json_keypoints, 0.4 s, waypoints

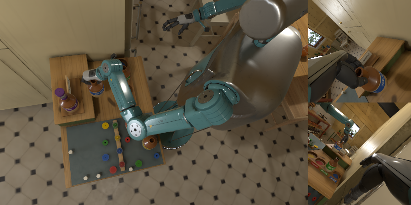R 355 -201 311, 33 34 -88, 62 63 48, 96, tips 15 -12 123, 21 106 124, 4 106 125. L 524 294 263, 0 0 -100, -83 -56 1, 25, tips 15 -26 124, 24 -65 126, 6 -66 125. Base. Camera 165 535 1194, 4 -33 -94, -83 -54 15
{"right": {"points": [314.8, -242.0, 416.8, 318.9, -237.3, 283.7, 390.6, -164.8, 338.9], "thumb": [15.0, -12.1, 123.1], "index": [21.2, 105.7, 124.2], "middle": [4.1, 106.4, 125.3]}, "left": {"points": [524.9, 294.8, 382.9, 505.9, 281.7, 263.0, 542.8, 306.8, 262.8], "thumb": [14.8, -26.1, 124.3], "index": [23.9, -65.4, 125.7], "middle": [6.5, -66.0, 125.5]}, "base": [0.0, 0.0, 0.000]}

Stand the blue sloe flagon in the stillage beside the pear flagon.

{"right": {"points": [314.1, -242.5, 416.7, 318.2, -237.6, 283.6, 389.8, -165.1, 339.0], "thumb": [15.0, -12.0, 123.1], "index": [21.2, 105.6, 124.3], "middle": [4.0, 106.3, 125.3]}, "left": {"points": [587.6, 158.6, 374.0, 574.1, 153.7, 253.9, 602.1, 162.9, 254.0], "thumb": [17.9, -54.2, 114.3], "index": [21.6, -51.1, 120.9], "middle": [5.8, -52.3, 120.0]}, "base": [-0.2, 0.2, 0.000]}
